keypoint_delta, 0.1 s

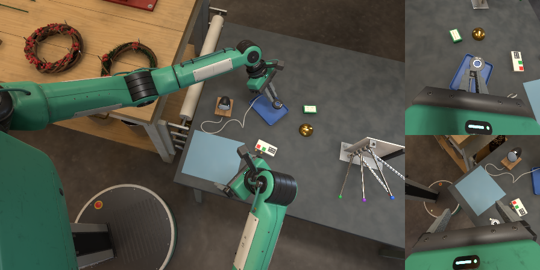R 90 785 161, -37 86 35, 70 1 71, 110. L 262 895 468, 53 77 -37, -58 1 -82, 14. Camera 1850, 0 94 33, 100 0 0

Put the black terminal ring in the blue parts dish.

R500500500 L501520501505501507497501497
